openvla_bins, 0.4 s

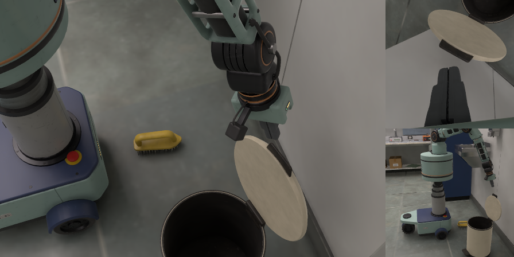R 149 21 867, 32 61 73, -85 -16 51, 0. Camera 1436, -2 -52 -86

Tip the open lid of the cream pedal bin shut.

147 135 151 127 129 127 4
